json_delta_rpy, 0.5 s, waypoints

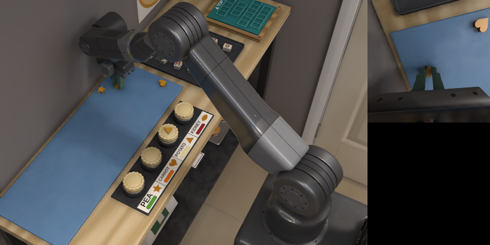R 707 -188 22, 0 0 -100, -99 14 0, 14. Base. Camera 13 663 1226, 29 -54 -79, -88 -48 0

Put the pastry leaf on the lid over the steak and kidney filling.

{"arm": {"position": {"x": -2.1, "y": 0.4, "z": 25.8}, "rotation": {"roll": 0.0, "pitch": 0.0, "yaw": 0.1}, "grip": 0.12}}
